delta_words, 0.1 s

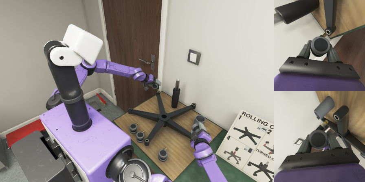R 308 723 577, 18 29 94, -54 82 -15, 53. L 127 738 1018, 68 67 31, -73 57 36, 52. Base. Camera 904, -2 62 79, 100 3 0

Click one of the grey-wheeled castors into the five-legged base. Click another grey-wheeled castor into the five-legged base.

R left 7 down 20 away 10 tipaway 1 cw 3 tipleft 3 close 10 L right 3 down 7 away 2 tipaway 2 cw 1 close 10 B500500500
